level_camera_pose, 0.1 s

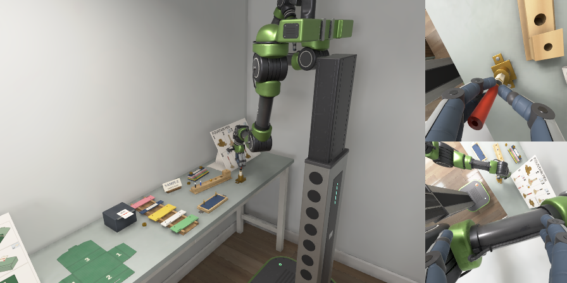R 400 94 1716, -12 99 0, -39 -5 92, 126, tips 0 -75 146, 12 74 147, -12 74 147. L 153 803 1712, 9 97 -23, -35 25 90, 2, tips 0 10 145, 12 -9 147, -12 -9 146. Base. Camera 1723, -1 35 94, 100 3 0
R600524679488599500461495592126t500500500i500500500m500500500 L538701678509597477465525590002t500500500i500500500m500500500 B500500500

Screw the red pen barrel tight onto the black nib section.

L538701678509597477465525590000t500493496i500505497m500504498
